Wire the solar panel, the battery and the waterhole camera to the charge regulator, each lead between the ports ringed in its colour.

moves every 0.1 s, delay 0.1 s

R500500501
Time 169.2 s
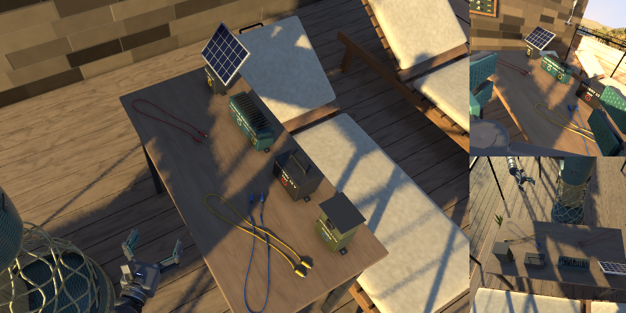C554 R448738355523513596597502476112e353746213

B505500505
B518500518
R502501502 B533501533
R505503505 B544502544
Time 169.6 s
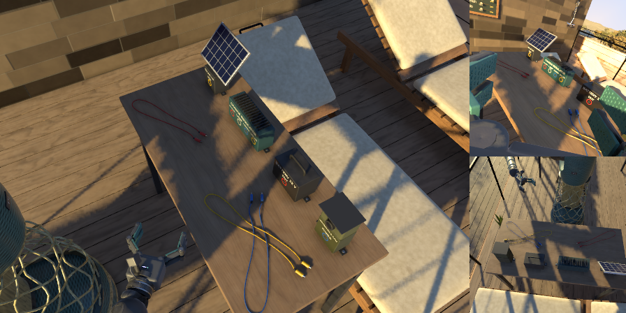C554 R453737363520512597598502480112e360746216

R503502506 B546502546
B541502540
B530501529
B514500513
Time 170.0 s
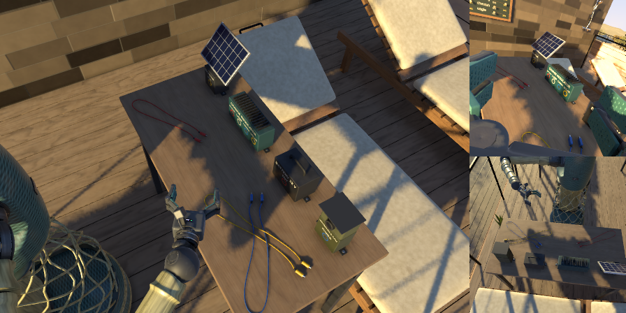C554 R472738395507513599600502493112e399745236

R496498498
hold
hold
hold
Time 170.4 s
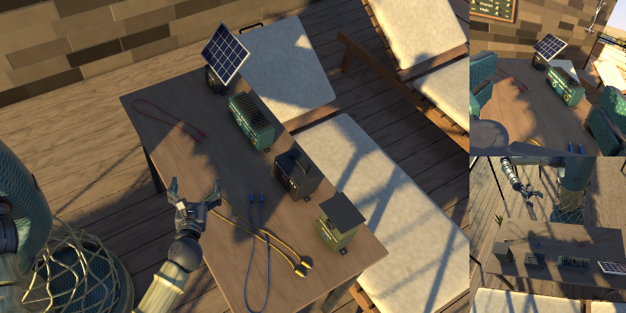C554 R472737397506513599600502494112e405746240

hold
hold
hold
hold
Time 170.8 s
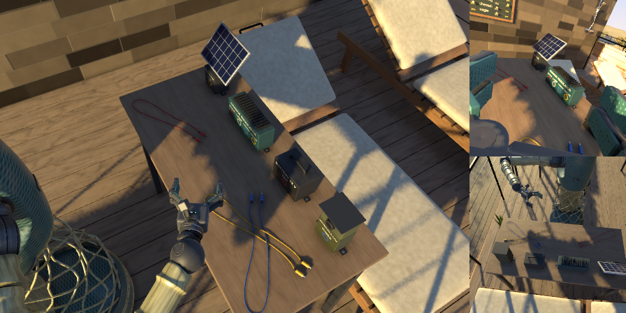C554 R473737397506512599600502494112e405746240

hold
hold
R499499501
R499498503
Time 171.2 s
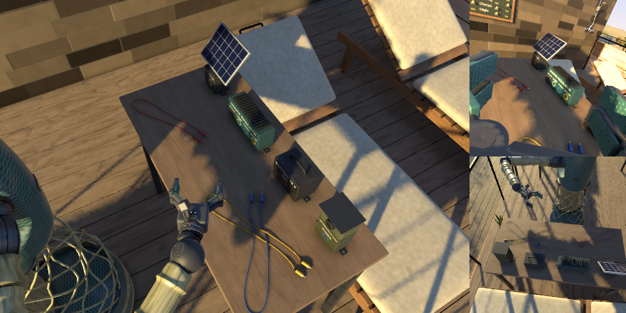C554 R473738397506512599600502494112e405746240

R499496504501500501500
R500494504501500502500
R501493505501500503500
R501491507502501503500
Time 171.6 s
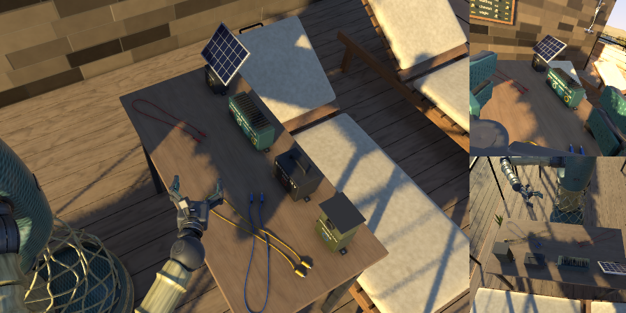C554 R473736399506512599600504494112e405745241

R500489508502501503500
R500487509503501504500
R501486510503501505500
R502485512503501506500
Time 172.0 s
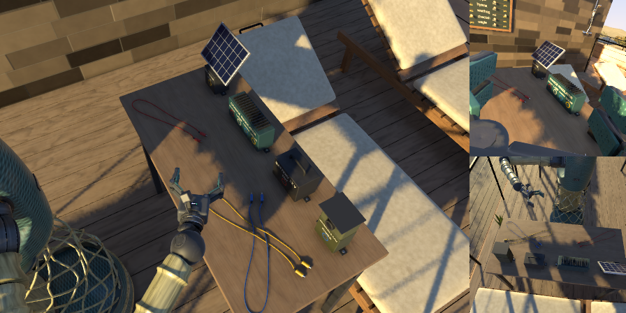C554 R473731402506508599599510493112e408741242

R502484514503501507500
R502483515503501508500
R502483516503502508500
R503482517504502508500
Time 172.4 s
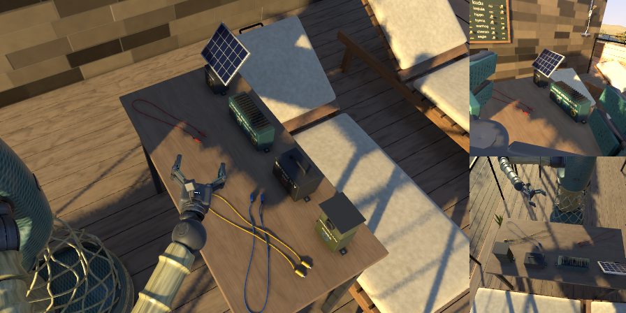C554 R475724408507504600597522492112e413734245

R503482518504502509500
R503483519503503510500
R503483521503503511500
R503483523502503512500
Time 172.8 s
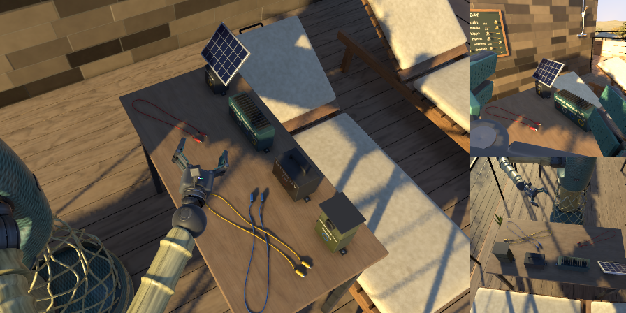C554 R477716416510501599593536490112e418724249

R504485524502504512500
R504486525502504513500
R503488526501504514500
R503490528500504514500
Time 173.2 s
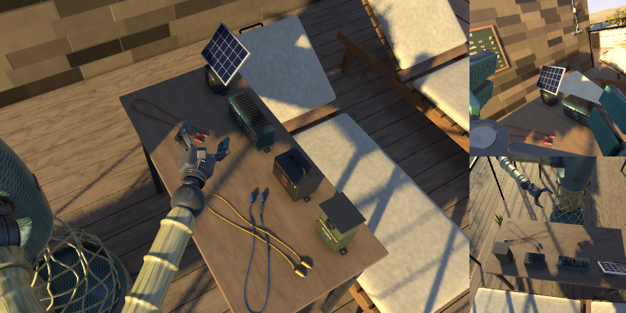C554 R479710427515500599583554487112e425714257

R502492529500505515500
R501496530499506516500
R499498530497506516500
R497501531496505516500e512469528
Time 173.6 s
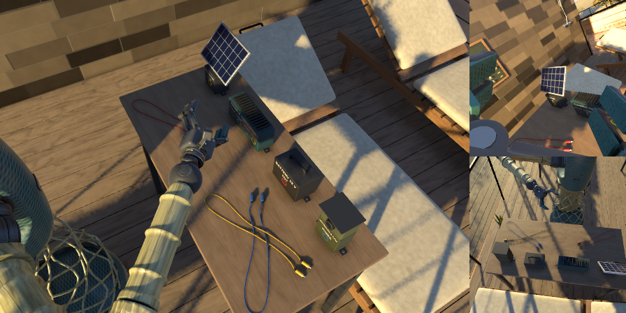C554 R480707439522506597567572481112e431702266

R495505532495506516500
R493510534494506519500
R491512534493506518500e512473535
R488515532492507517500e511477535
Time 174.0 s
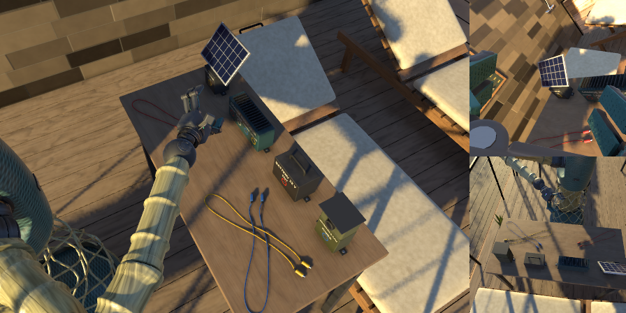C554 R478710453527519594545584470112e436689280

R485519530491507517500e510476537
R484521529490506517500e508475538
R483523528489506516500e508476540
R484526526487507514500e507477541
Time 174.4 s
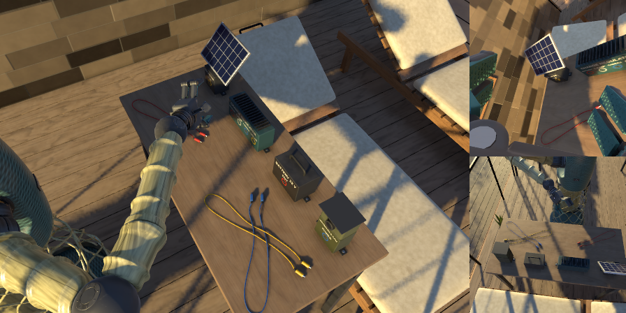C554 R472719466528539588518588455112e441678295

R485528524486508512500e506478543
R488529522486508510500e506481545
R492528521486508508500e505484545
R495528519485508506500e505486547
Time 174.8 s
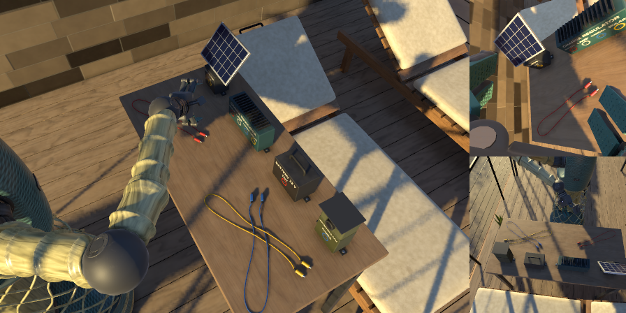C554 R467731476529560574497578438112e444670314

R498528518485508504500e504489548
R500526518486508501500e503491547
R501525517486509500500e503494548
R501523517486509499500e502496549
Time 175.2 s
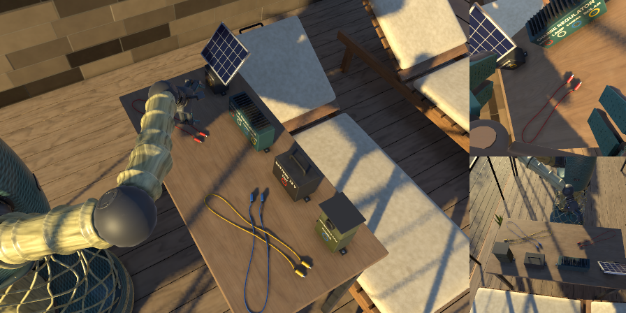C554 R466743484534576555484563424112e447665334

R500522516487508499500e500497548
R498522515487508498500e499499548
R497520515487508497500e498501547
R495520515488508497500e497503547
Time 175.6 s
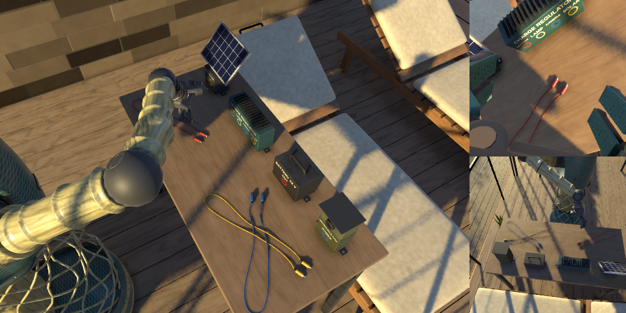C554 R466753491541585534475547415112e447664355

R492518515489507497500e496503545
R490517514489507497500e495504545
R489515513489507497500e493505543
R488515513489506497500e492507542
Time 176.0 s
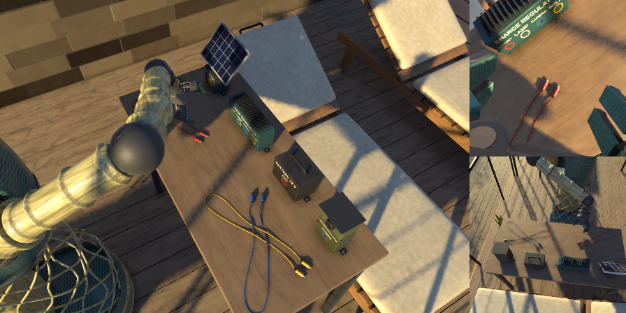C554 R463761497547587515467533412112e446665375

R487514512490506497500e492508540
R486512511491506496500e492508538
R485512511491505496500e491509537
R484511511491505497500e490509535
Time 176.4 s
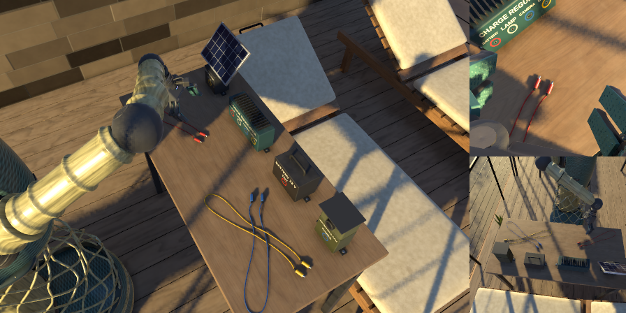C554 R458767502551586497460521411112e443669393

R483510511492505497500e490510533
R483508510493504497500e489509530
R483508509493503496500e489509529
R483507508493503496500e490511528
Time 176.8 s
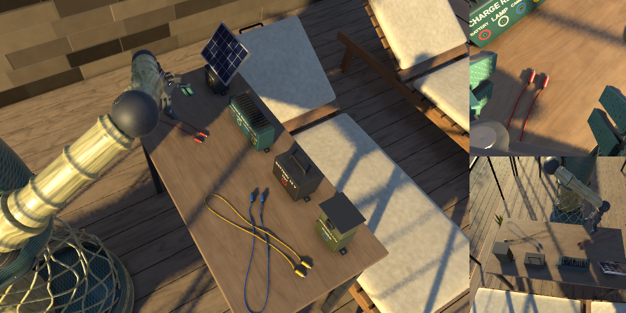C554 R451771507554582484455513412112e439673407

R483507508494503497500e490510525
R484506507494503497500e489509523
R485505506494503497500e490509522
R485505506495503498500e491508520
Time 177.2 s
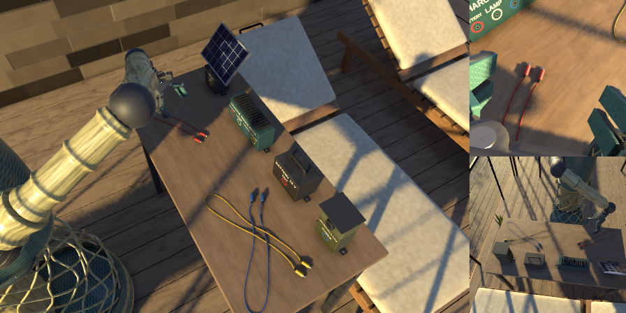C554 R443774510557578473451506413112e435677418

R487504506496502498500e491507517
R487503504496502498500e491506515
R488503503497502498500e492506514
R489502504497501498500e494506512
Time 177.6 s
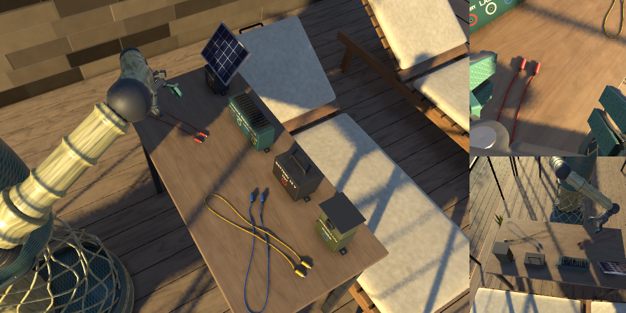C554 R438776513558574467448502415112e431681426

R491502503497501498500
R492502503498501499500
R494501502499501499500
R496500501499501499500
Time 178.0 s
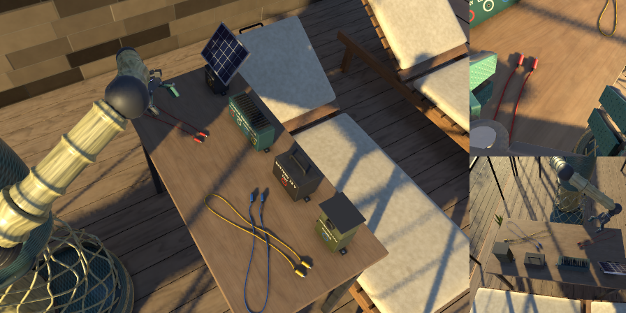C554 R434777514559572463447500415112e428683431

R498500501
hold
R499500500
hold
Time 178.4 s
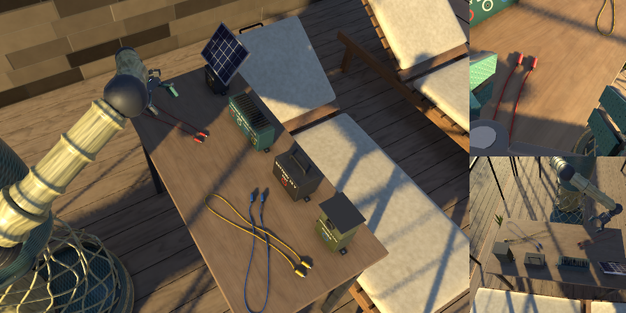C554 R433777515560571462446500416112e427683432

hold
R502501500499500500460
R509507501498500497460
R516513502497500494460
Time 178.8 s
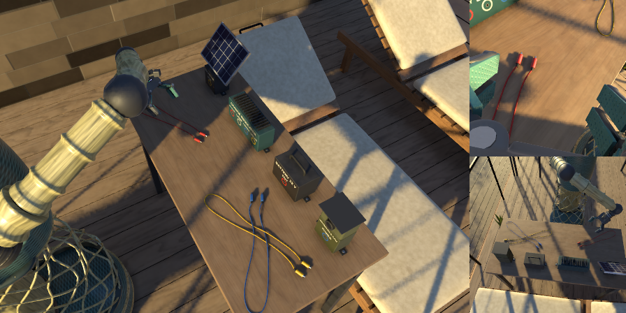C554 R434777514560570461446500416100e427683432

R521520503496501493462
R525524503495501493500
R526527503496501495500
R525527503497500496500
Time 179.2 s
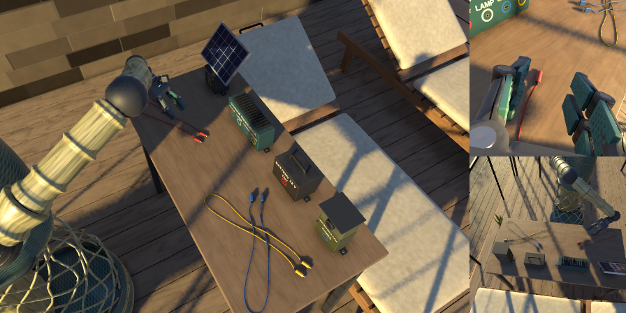C554 R444787516566561456445499417051e425689438

R523527502498500497500
R521526502499500498500
R518521501
R513517500500499499500
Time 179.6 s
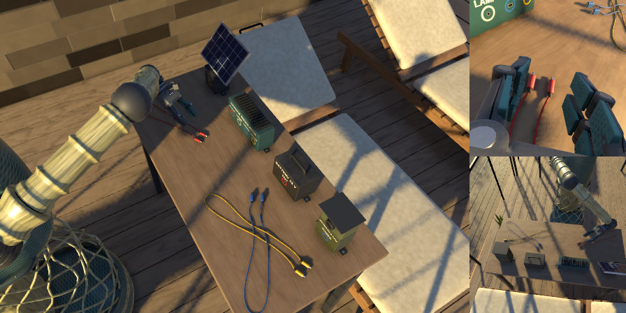C554 R454798517567558454444499417051e426699442

R507508500
hold
hold
hold
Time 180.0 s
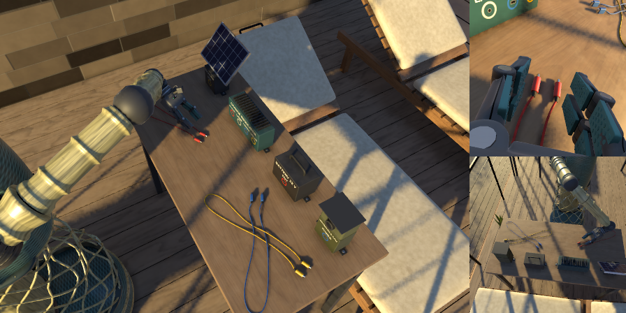C554 R456801517568557454445499417051e427703443

hold
R504504499498500496477
R509509498495500492500
R512515498493499490500
R514517498493498489500
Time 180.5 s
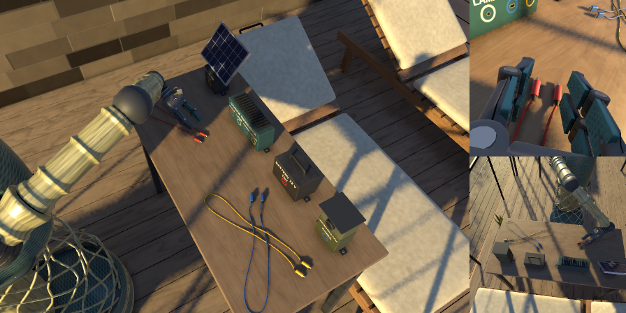C554 R458803516571552452445500417033e425705445

R510517497494499490500
R507516497496499493500
R504514499498499495500
R502509499499500497500
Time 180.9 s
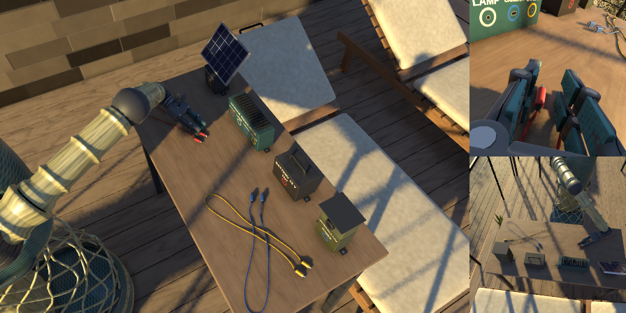C554 R463810515578537450446500416028e421713451

R500505499499500499500
hold
hold
R500500501500500500471
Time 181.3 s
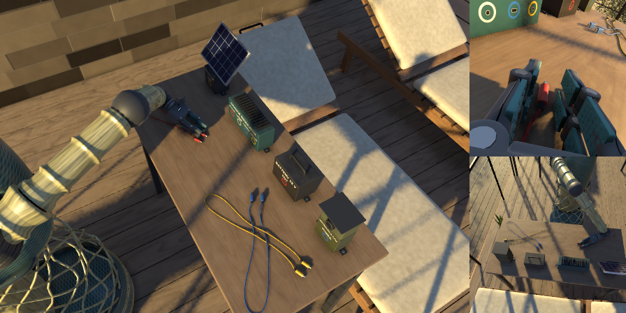C554 R464813515579534449446500416028e420716452

hold
hold
hold
hold
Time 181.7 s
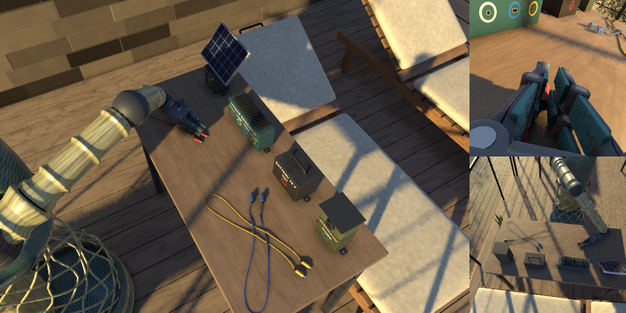C554 R464813515579534449446500416011e420716452

hold
R501489499502498503500
R502477499503497505500
R504468499505495508500
R504468500506492511500
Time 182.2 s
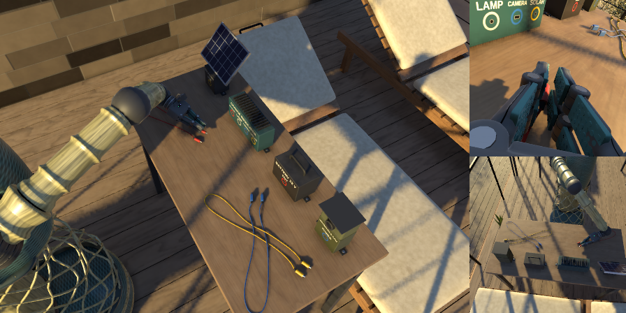C554 R464807515579540453449500414011e422710449

R506469500506489513500
R506474499506488513500
R506478500505487513500
R505482501505486513500
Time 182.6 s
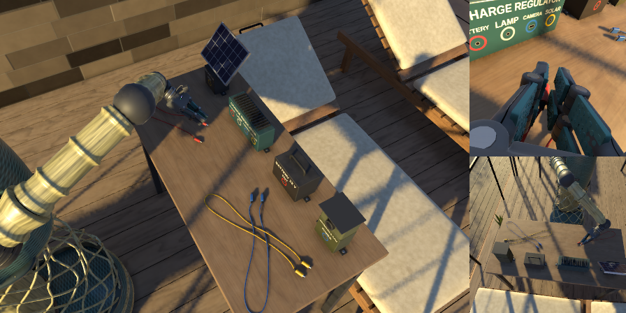C554 R466794515576557471464500407011e430694435

R505485502504486513500
R505488501503485512500
R506491502502484510500
R505494503501483508500
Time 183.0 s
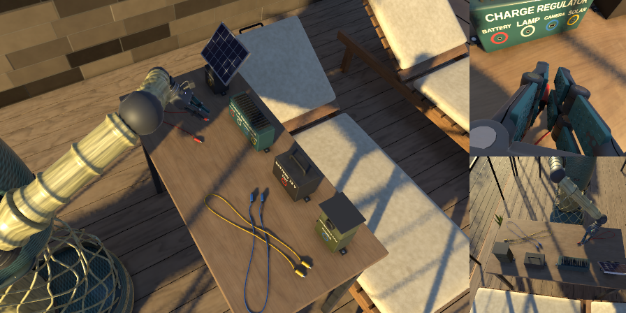C554 R469788515569572490486500401011e438686420

R504499503500482505500
R503504504500481502500
R502509504501481498500
R501512504501481494500
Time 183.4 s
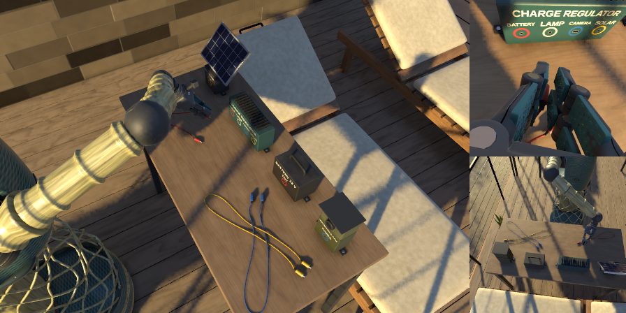C554 R470789517565576509513500401011e444684410

R503515505502483492500
R506518506504484491500
R511520507505486489500
R514520508505488489500
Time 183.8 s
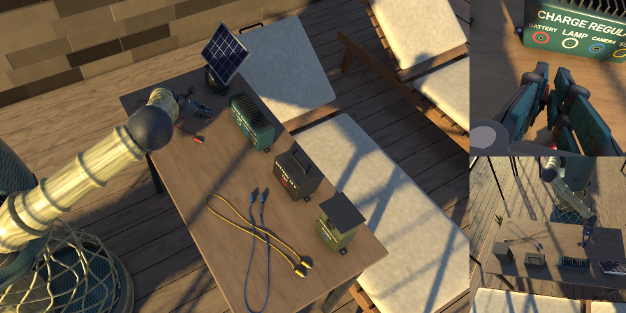C554 R472796519569567528538500407011e446686407

R513517508505492490500
R511514507504495492500
R507508504
R503502501501499499500
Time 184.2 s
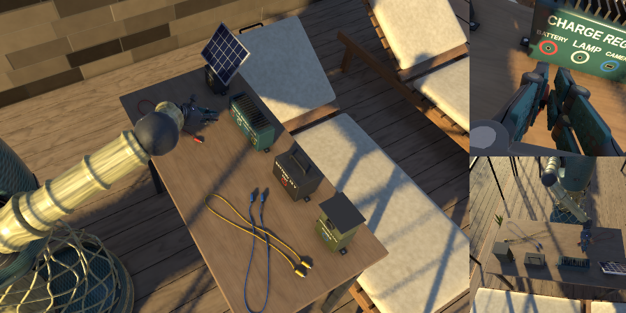C554 R478803523573555540548499412011e448693408

R500499500501500500500
hold
R500500500
R501500501500500499500
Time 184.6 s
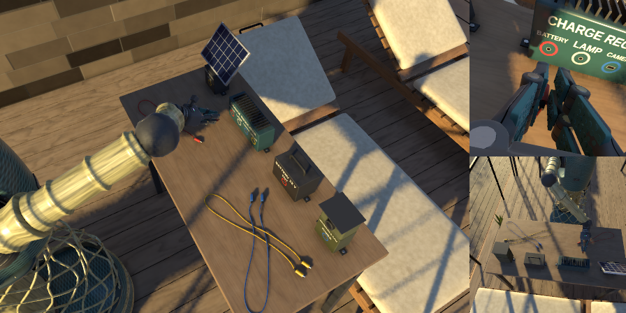C554 R478803523573555540548500412011e449694408

R506501504503500495500
R512503509505500491500
R517505512506500488500
R518505514507500488500
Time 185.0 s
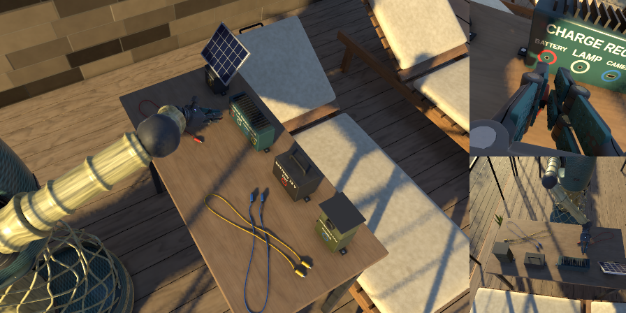C554 R482803525578546543548500412011e449697410

R516502512506500491500
R513501509503500494500
R510500506
R507500505
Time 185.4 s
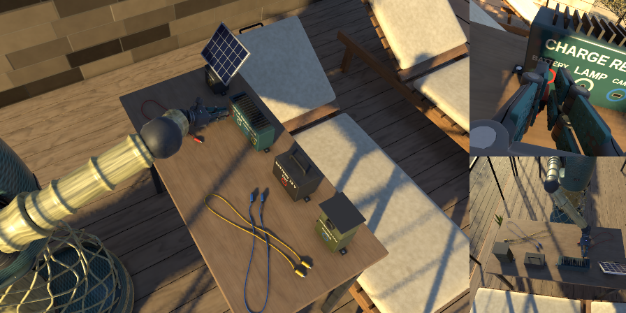C554 R488805530583534545548500412011e449705414

R506500504
R507500503
R507500503
R508500504
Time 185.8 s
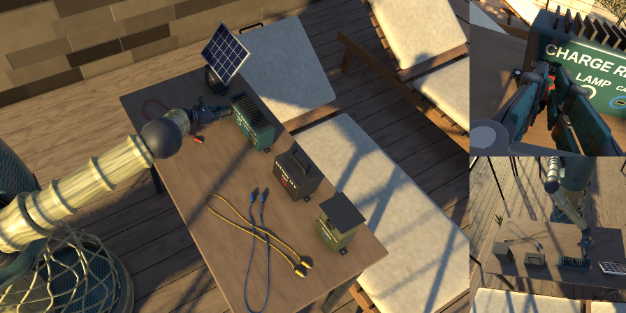C554 R491805531582534545548500412011e449706415

R509500505
R511499505501500499500
R512499505
R513499505
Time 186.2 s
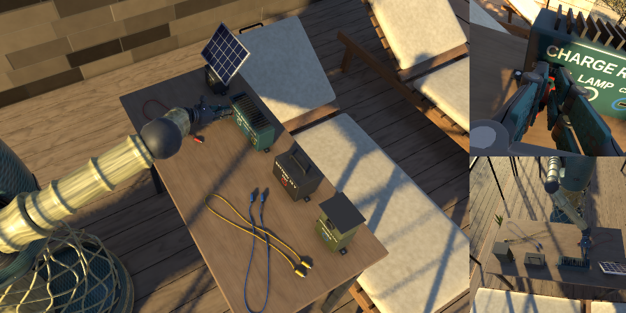C554 R492805532582535545548500413011e449707415

R512499505
hold
hold
R505499502
R503499500
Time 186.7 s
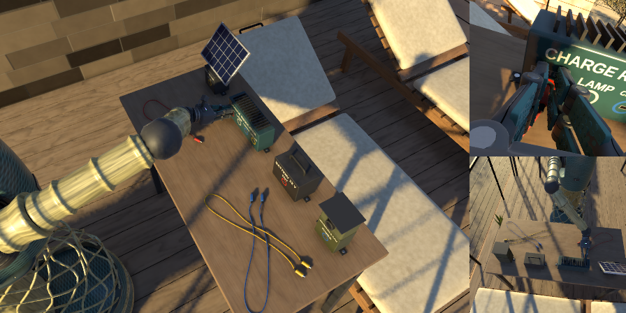C554 R493805533582535545548500412011e449707415

R501499499
R499499498
hold
hold
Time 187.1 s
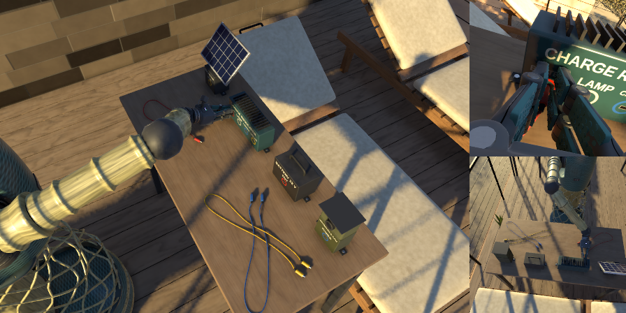C554 R493805533582533546549500413011e449707415

R500499500500500500500
hold
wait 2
R500499499500500500514
hold
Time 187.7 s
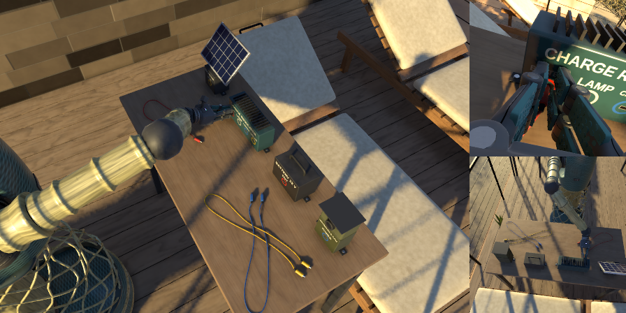C554 R493805533582533546549500413011e449707415

R499500500
hold
hold
hold
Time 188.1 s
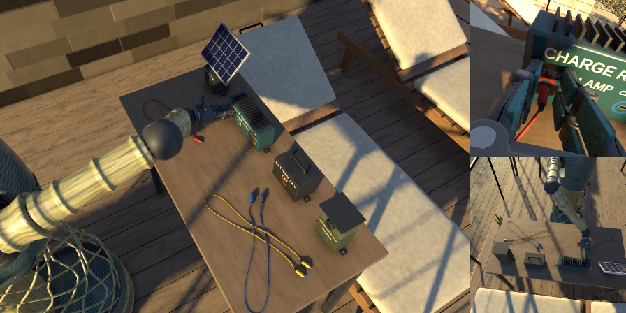C554 R493805533582534546549500413025e449707415

R493492496499502502500
R486485492497504504500
R481480490496506507500
R479479490495508510527
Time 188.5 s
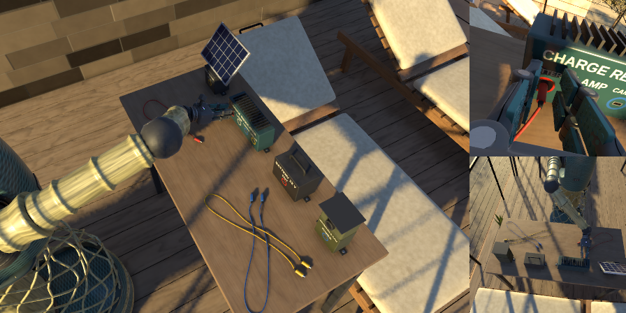C554 R490802531583537543546500411025e449703414

R480480491495510511500
R481482492495511512500
R482485492495512513500
R484486493496513513500
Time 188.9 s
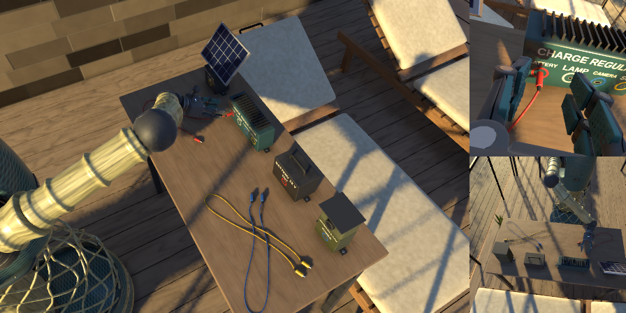C554 R481794527580552529534500406052e446694413

R485488494496513513500
R486490494497513513500
R484492493498514512500
R482493492499515510500
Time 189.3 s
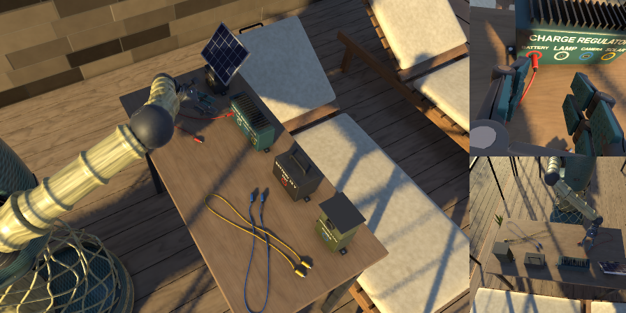C554 R474788524573568511515500401052e445691413

R480495491499516508500
R478498490499517506500
R477501490500518503500
R476504490500518499500
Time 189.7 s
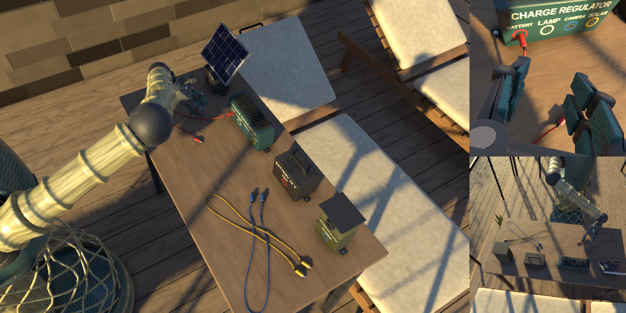C554 R466786520564576495492500400052e444691415

R475507490499517496500
R476510490498517494500
R480514490496516493500
R484518490495515492500
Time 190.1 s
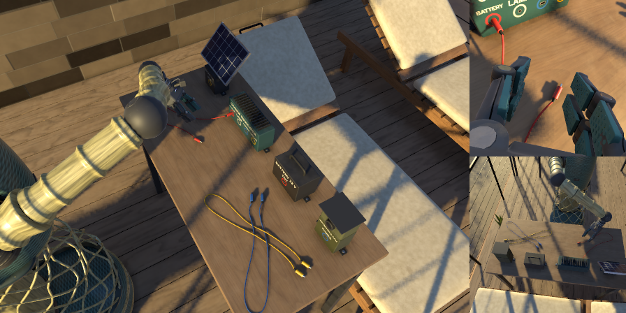C554 R456789516564574478466501406052e439692423

R490519491495513491500
R495519492495511490500
R500519493495508492500
R503516495496505494500
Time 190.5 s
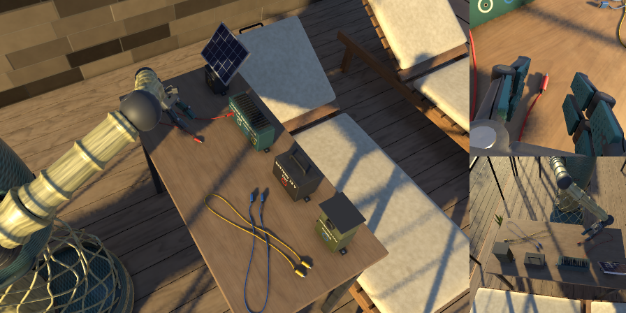C554 R451797511567563460448500414052e433699434

R502509497498502496500
R501503498
hold
hold
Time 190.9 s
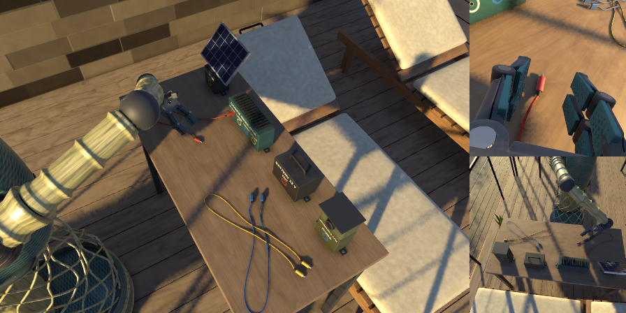C554 R452802510568557454444500417052e431702438

R504504499497500497476
R508508496495499493500
R511513495493499490500
R512514494493499488500
